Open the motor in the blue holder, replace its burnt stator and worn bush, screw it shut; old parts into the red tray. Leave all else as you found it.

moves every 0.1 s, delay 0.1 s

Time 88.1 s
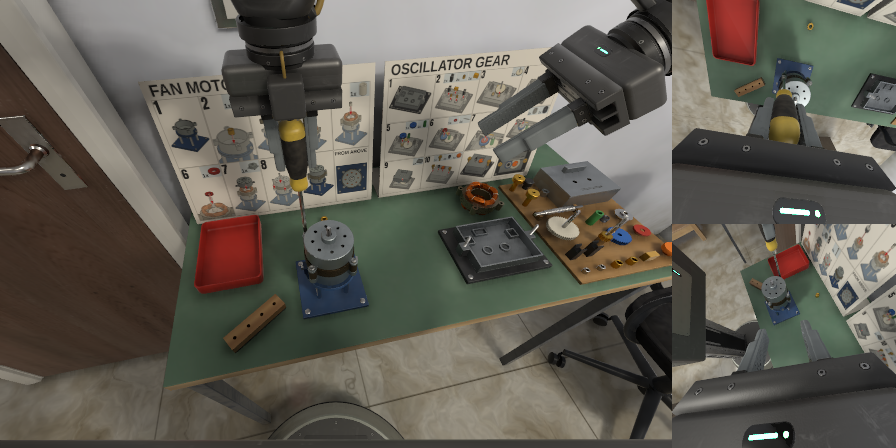C550 R546551324429571500500500600046e642518279 L487560324500600500600500495029e431476291 E500550

L500500500500569500500
L500500500500569499500
L500499500500569499500e507492488
L500499500500569500500e505495492
L500499500500569500500
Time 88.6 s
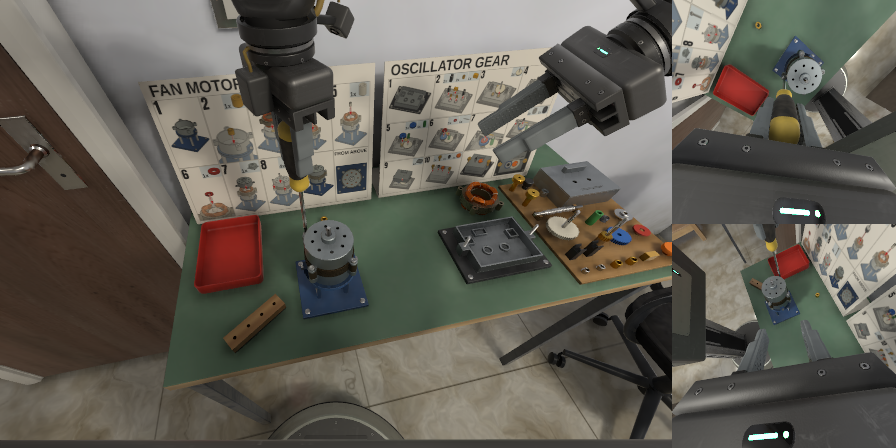C550 R546552324429571500500500600046e642519279 L487560324500600500538500408029e434472285 E500550

L501500500500569500500e500501501
L500500500500570500500
L500500500500569500500e501500500
L499500499500569500500e500501501
L500503499500569500500
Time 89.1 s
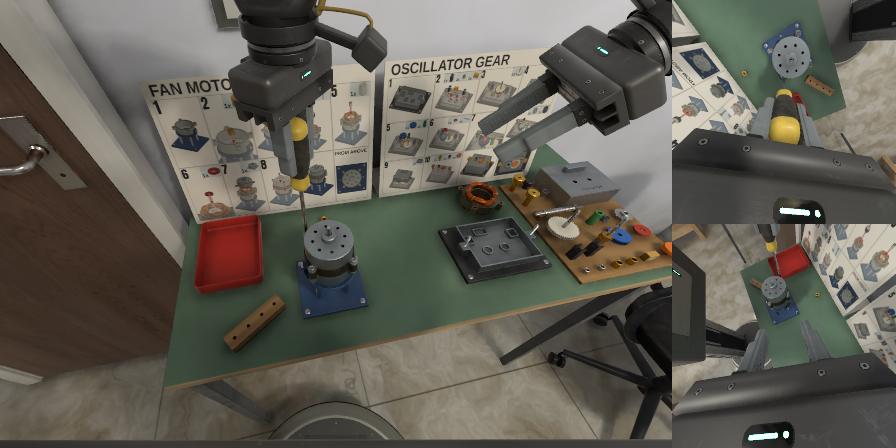C550 R546551324429571500500500600046e642518279 L487560324500600500433500425029e434472285 E500550

L500507499500566500500
L500506500500545500500
hold
hold
hold
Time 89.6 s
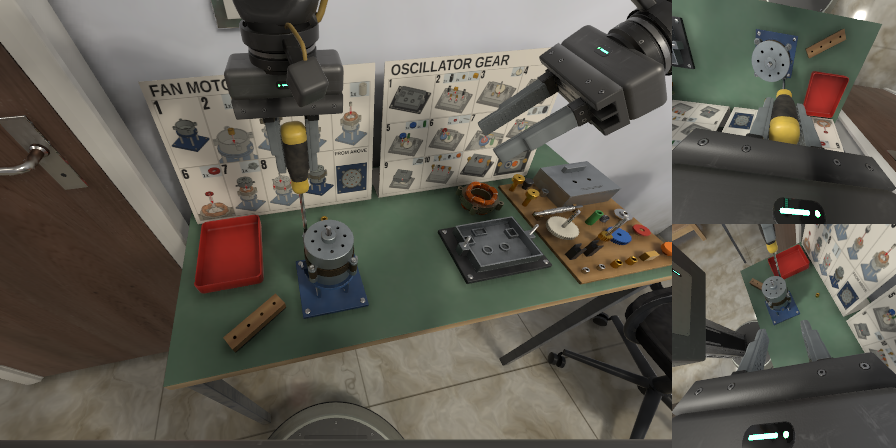C550 R546551324429571500500500600046e642518279 L487561324500600500401500489029e435471284 E500550

L500504501500475500500
L500504500500450500500
L500504501500433500500
L500504501500430499500
L499504501499429499500
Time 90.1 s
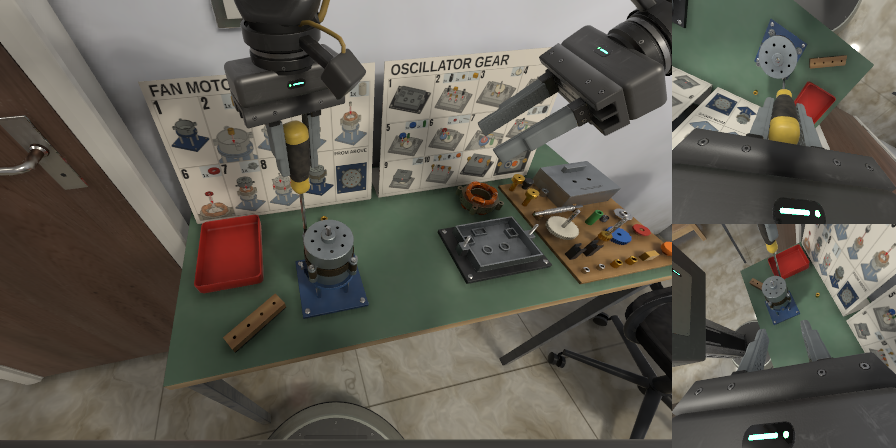C550 R546551324429571500500500600046e642518279 L487561324499600500424499435029e433474288 E500550

L499504501500429499500e492510514
L499504501500430499500e493509513
L500504501500429500500
L500504501500430500500
L500504501500429499500
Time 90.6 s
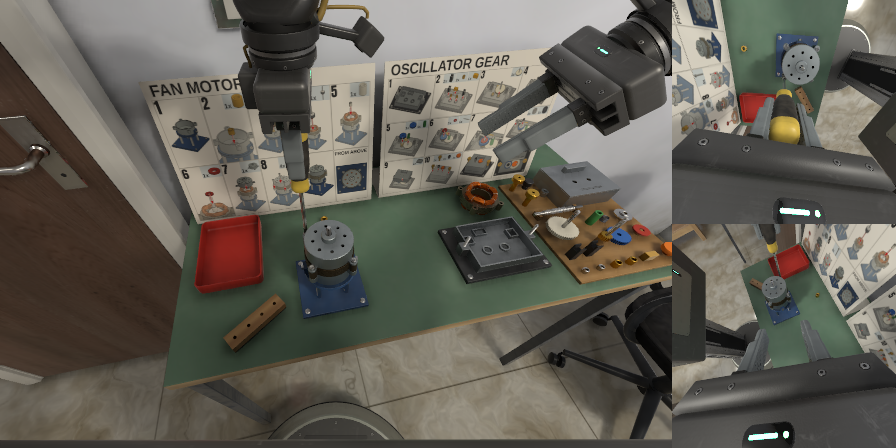C550 R546552324429571500500500600046e642519279 L487561324499600500526500404029e431478294 E500550

L499504501500429499500
L499504501500429499500e493511512
L499504501500430499500e495510510
L500504501500430500500e496510510
L500504501500429500500e496511512
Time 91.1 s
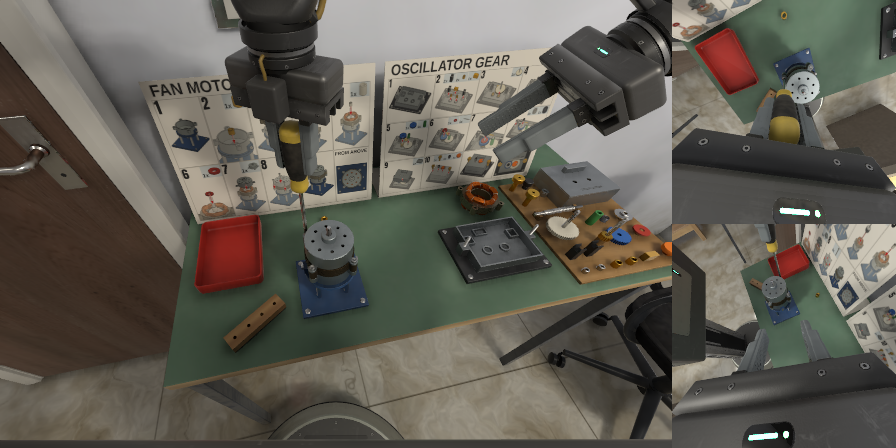C550 R546551324429571500500500600046e642518279 L487561324500600500598500482029e428482298 E500550

L500504501500429500500e498505505
L499504500501429500500e497503503
L499504500501430500500e499500500
L499504500500430500500e499501501
L499504501500429500500e499503503
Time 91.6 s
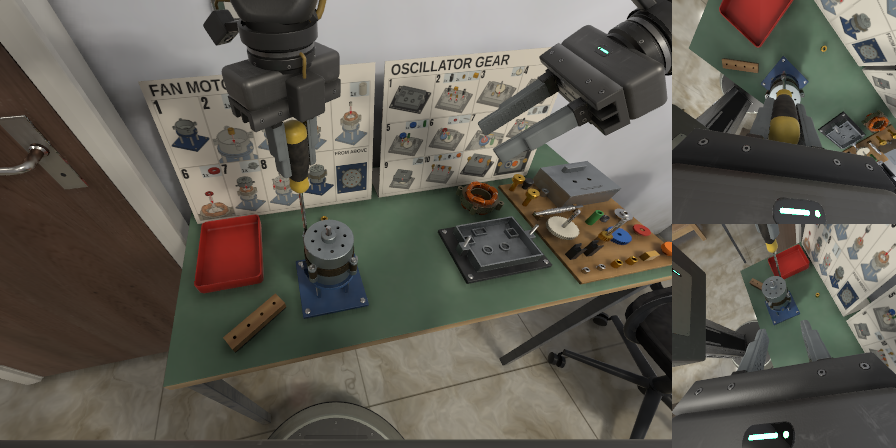C550 R546551324429571500500500600046e642518279 L487561324500600501559499581029e428483299 E500550

L500504501500429500500e501501501
L500504500500429500500e501502503
L500504500500430500500e501501502
L500504500500434500500e500501501
L500504501499454500500e500501501
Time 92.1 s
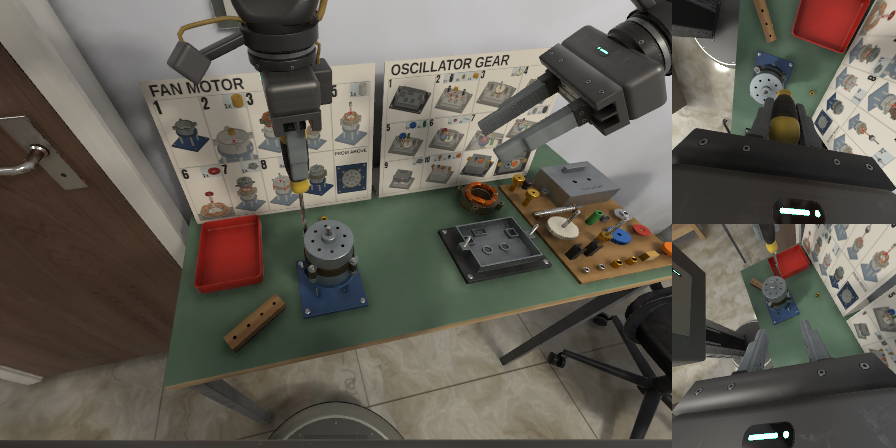C550 R546551324429571500500500600046e642519279 L487561324500600501453499588029e428483299 E500550

hold
L499504501500494500500
hold
hold
hold
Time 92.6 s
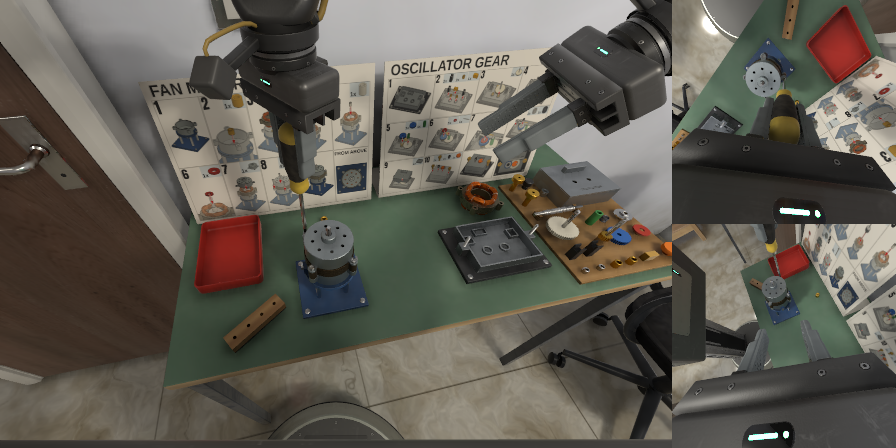C550 R546551324429571500500500600046e642519279 L487561324500600500430499571029e428483299 E500550

L500494501500503500500
L500484501500511500500
L500479501500530500500
L500482499500550500500e505484481
L500488497500563500500e504485481
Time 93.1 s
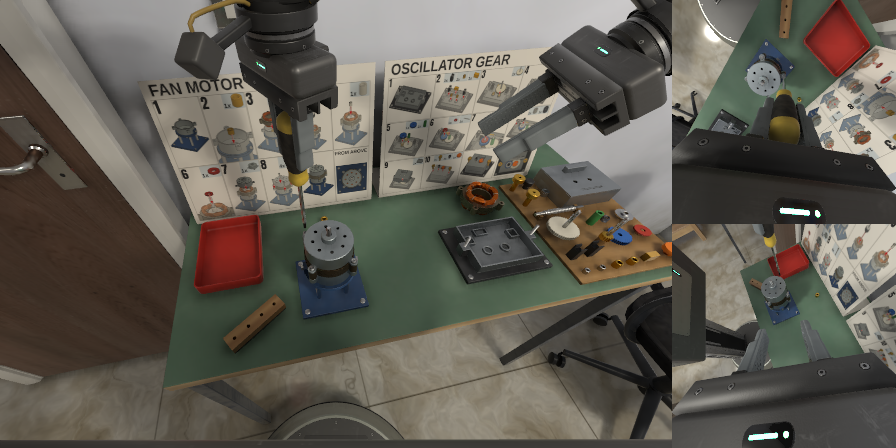C550 R546551324429571500500500600046e642518279 L487556324500600500449500586029e429479294 E500550

L500492496500567500500e504486482
L501495494500567500500e502489484
L502498491500567500500e502489485
L502499489500567500500
L502499489500568500500
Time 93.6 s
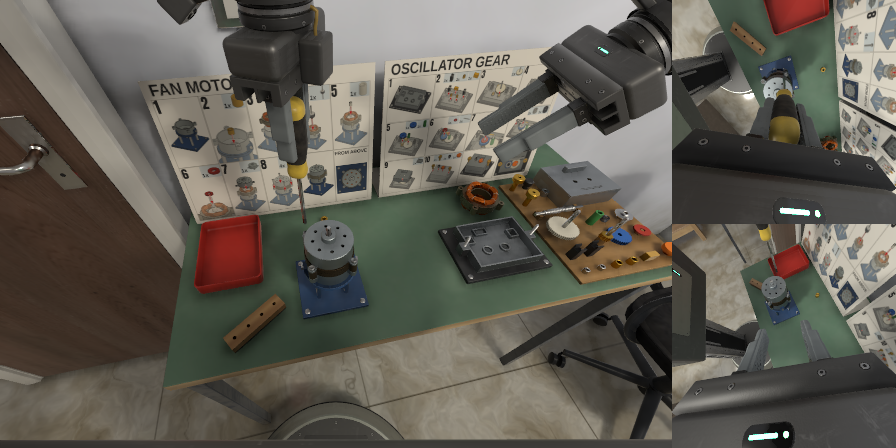C550 R546551324429571500500500600046e642518279 L487553321500600500552500586029e431473286 E500550

L502499489500568500500
L502500490500567500500e502491484
L502500489500567499500e502491483
L502500489500567499500
L502499488500568500500e500495491
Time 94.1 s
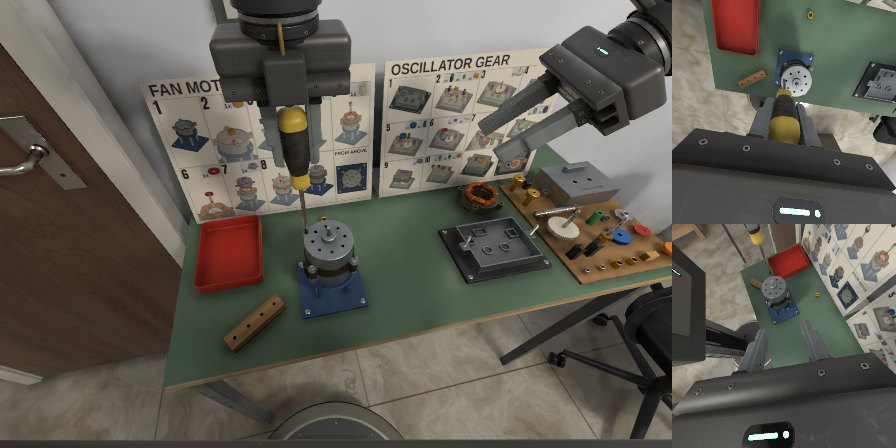C550 R546551324429571500500500600046e642518279 L488553316500600500600500493029e431469280 E500550

L502499489500567500500e500497494
L503500490500567500500e499498497
L502500490500567500500e498499497
L502500489500567500500e499498496
L502500489500567500500e498499498
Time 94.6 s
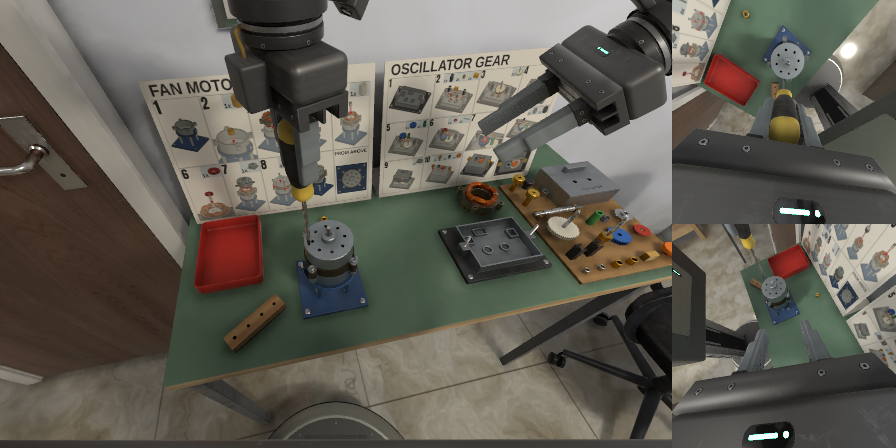C550 R546551324429571500500500600046e642518279 L490553311500600500539500408029e431468277 E500550

L502501490499567500500
L502503493499567500500e499500501
L501506496500568500500e500501502
L500509498500567500500
L499510499500565500500
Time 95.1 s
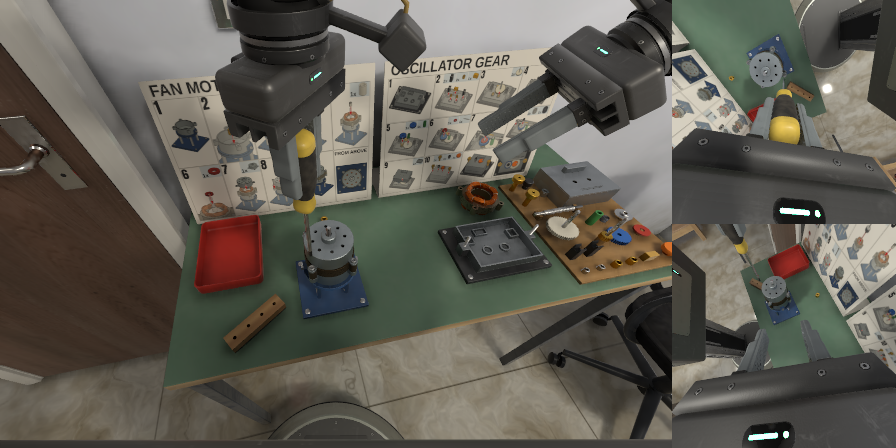C550 R546552324429571500500500600046e642518279 L490555308500600500436500423029e431468277 E500550

L500510499500560500500
L500511500500545500500
L500511500500528500500
L500508500500513500500
hold
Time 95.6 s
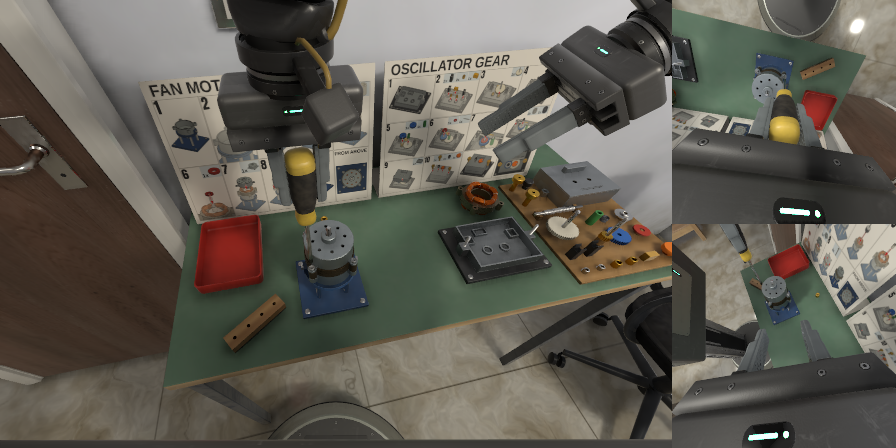C550 R546552324429571500500500600046e642518279 L490560308500600500401500488029e433468278 E500550

hold
hold
L499501499
L499503500
L499506500
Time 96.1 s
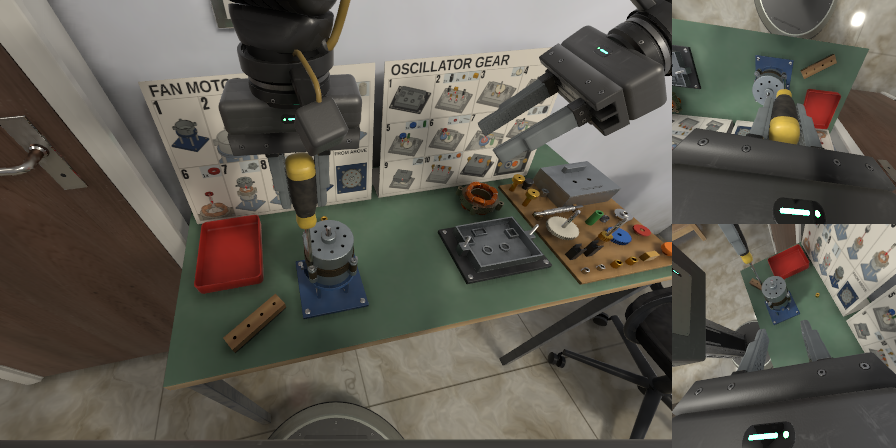C550 R546552324429571500500500600046e642518279 L490561308500600500401500490029e433468278 E500550

L500508500499496500500
L500506499500475500500e501503505
L500504500500452500500e499503506
L500504500500435500500e497505509
L500504501499431500500e496507512
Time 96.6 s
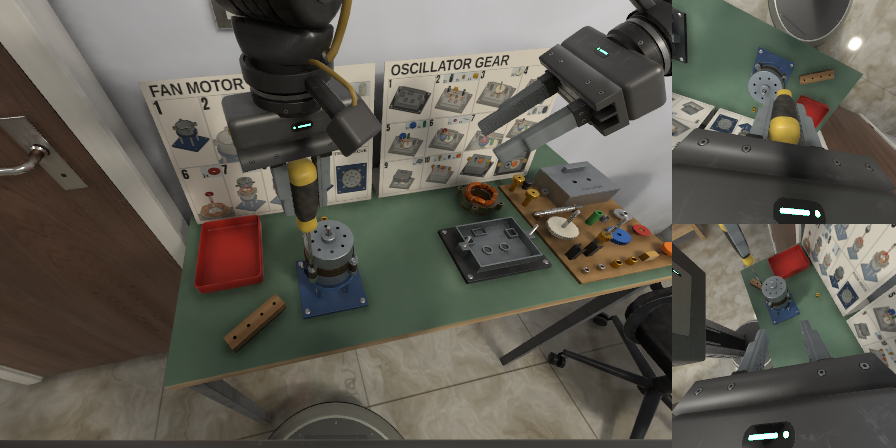C550 R546552324429571500500500600046e642519279 L490562308500600500418500443029e433469281 E500550

L500504501499431500500e495508512
L500504501500430499500e494508512
L500504500500430499500e494507512
L500504500500430499500e494507512
L500504501500431499500e495507512
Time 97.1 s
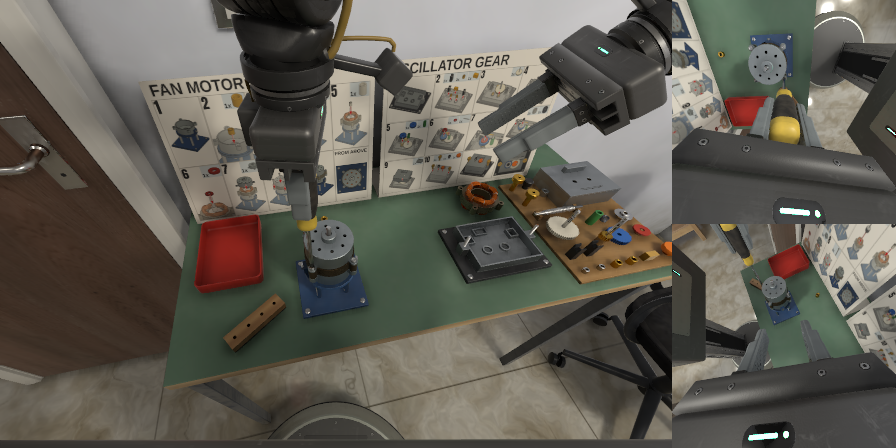C550 R546551324429571500500500600046e642518279 L490562308500600500515500401029e431472285 E500550

L500504501500430499500e494508512
L500504501500430499500e495508512
L500504501500430499500e496508511
L500504501500430499500e496507510
L500504501500431500500
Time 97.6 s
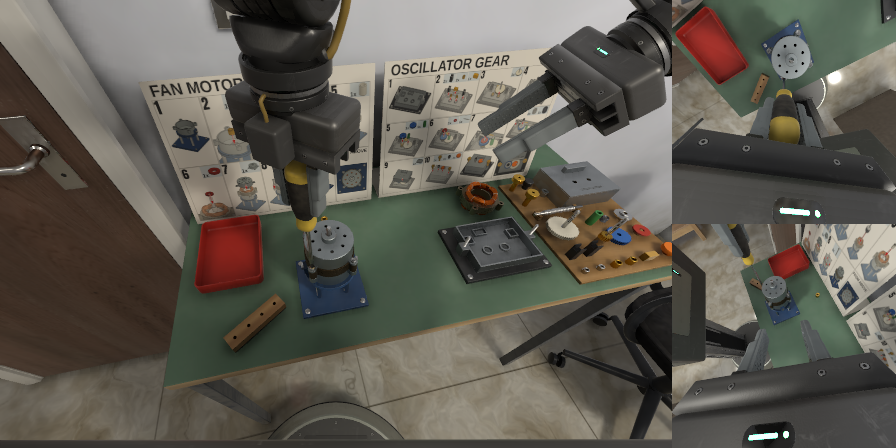C550 R546552324429571500500500600046e642519279 L490562308500600500596500471029e429475289 E500550

L500504501501430500500
L499504501501430500500
L499504501501430500500e497507509
L499504501500430500500e498506508
L499504501500430500500e499506507
